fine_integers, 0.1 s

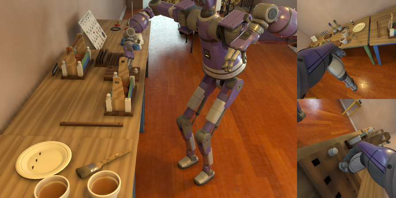R 391 -370 867, 30 -8 -95, 28 96 1, 13, tips 15 36 125, 22 65 126, 3 64 125, -13 74 122. L 343 442 1192, 0 0 -100, -100 0 0, 96, tips 15 12 123, 21 -106 124, 4 -106 125, -13 -107 122. Base. Camera 1213 1106 1663, -48 -70 -53, -83 55 1
39134,-36960,86715,3960,28016,-529,1332,1503,3628,12538,2225,6533,12584,347,6388,12473,-1251,7359,12187,34268,44162,119194,22195,-22201,-14,9600,1508,1201,12308,2107,-10567,12423,400,-10621,12530,-1251,-10689,12154,0,0,0

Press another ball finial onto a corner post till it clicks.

39136,-36959,88115,3965,28004,-524,49,1517,5270,12008,2143,5752,12381,375,5641,12182,-1249,7313,12184,34245,44174,119197,22195,-22201,-11,9600,1508,1201,12308,2107,-10567,12423,400,-10621,12530,-1251,-10689,12155,4,3,-1
